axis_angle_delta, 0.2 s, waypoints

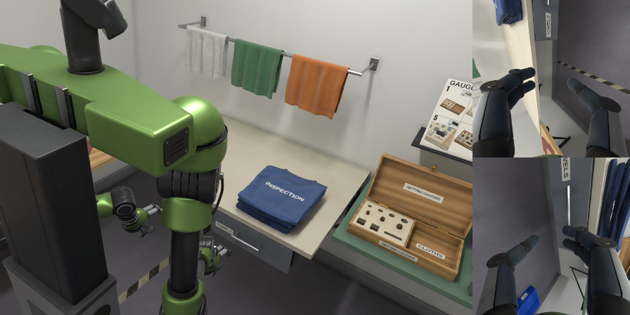R 436 -116 765, 82 -4 -57, 57 -7 82, 35, tips 0 -27 145, 12 26 147, -12 25 146. L 340 137 899, 82 -4 -58, -57 12 -81, 50, tips 0 34 145, 12 -33 147, -12 -33 146. Base. Camera -410 -595 1854, 74 41 -53, 52 -85 8

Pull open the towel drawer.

right position: 5.9 -0.2 -0.7; rotation: -0.30 -0.90 0.32 3.1; gripper: 3.6; thumb: 0.0 0.0 0.0; index: 0.0 0.0 0.0; middle: 0.0 0.0 0.0
left position: 2.9 0.9 4.1; rotation: -0.49 -0.72 0.48 4.1; gripper: 5.0; thumb: 0.0 0.0 0.0; index: 0.0 0.0 0.0; middle: 0.0 0.0 0.0
base: 0.0 0.0 0.0
